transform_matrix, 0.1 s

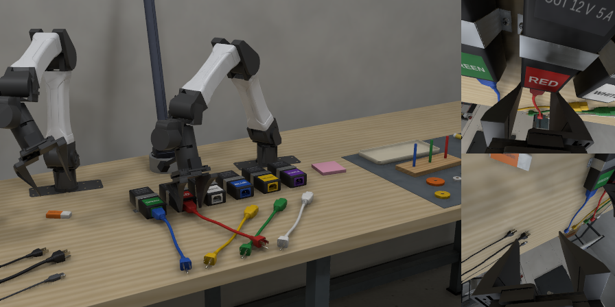R 332 -342 122, 47 36 -80, -18 93 32, 75. L 341 -16 22, 42 6 -91, -17 98 -2, 52. Camera 1884 -395 719, -90 29 -33, 31 95 -1
right matrix: -0.863 -0.182 0.471 0.332 0.003 0.931 0.364 -0.342 -0.505 0.315 -0.803 0.122; gripper: 0.075
left matrix: -0.893 -0.174 0.416 0.341 -0.166 0.985 0.055 -0.016 -0.419 -0.020 -0.908 0.022; gripper: 0.052

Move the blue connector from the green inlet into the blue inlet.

left matrix: -0.894 -0.173 0.414 0.340 -0.164 0.985 0.057 -0.015 -0.418 -0.017 -0.908 0.022
